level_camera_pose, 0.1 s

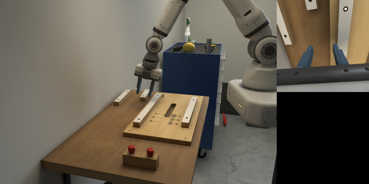R 25 365 1156, -19 98 5, 94 20 -27, 45. Base. Camera 439, 0 30 95, 100 0 0
R506591539481598505594520473045 B500500500

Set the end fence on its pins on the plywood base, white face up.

R496591549477597507594524474045
